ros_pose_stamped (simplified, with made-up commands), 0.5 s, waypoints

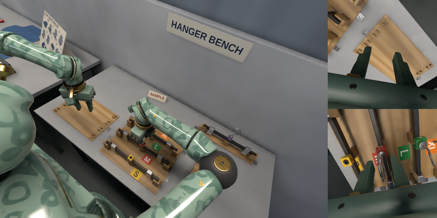R 441 -72 138, 1 0 -100, 100 -2 1, 30. L 374 201 210, 0 0 -100, -50 87 0, 40. Base. Camera 168 -259 751, 60 26 -76, 53 -83 14
right_pose: {position: {x: 0.4407, y: -0.0718, z: 0.1376}, orientation: {x: 0.716, y: 0.699, z: 0.002, w: 0.002}}
right_gripper: {position: 0.0302}
left_pose: {position: {x: 0.3738, y: 0.2010, z: 0.2101}, orientation: {x: 0.259, y: -0.966, z: 0.000, w: 0.002}}
left_gripper: {position: 0.0402}
base: {forward: 0.0000, left: 0.0000, turn_left: 0.000}

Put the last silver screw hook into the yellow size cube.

right_pose: {position: {x: 0.4517, y: -0.1088, z: 0.2567}, orientation: {x: 0.715, y: 0.699, z: 0.001, w: 0.002}}
left_pose: {position: {x: 0.3737, y: 0.2010, z: 0.2101}, orientation: {x: 0.258, y: -0.966, z: 0.000, w: 0.002}}
base: {forward: 0.0002, left: 0.0000, turn_left: 0.000}
